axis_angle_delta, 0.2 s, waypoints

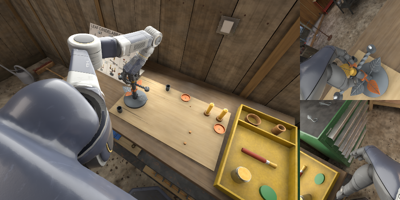R 287 -405 205, 51 47 -72, 33 -88 -34, 96, tips 15 -12 123, 21 106 124, 4 106 125, -13 107 122, -28 104 102. L 442 481 177, 0 0 -100, 96 -26 0, 34, tips 15 -22 124, 24 -71 125, 6 -71 125, -10 -40 66, -21 -39 59. Base. Head 41 51. Camera 89 51 692, 47 41 -78, 66 -75 0

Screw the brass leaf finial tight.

right position: 0.1 0.0 0.0
left position: 0.1 0.0 0.0; rotation: -0.16 0.14 -0.98 0.2; gripper: 2.5; thumb: 0.0 -0.5 0.0; index: 0.0 0.5 0.0; middle: 0.0 0.5 0.0; ring: 0.0 0.0 0.0; little: 0.0 0.0 0.0
base: 0.0 0.0 0.0
head: -0.1 0.0
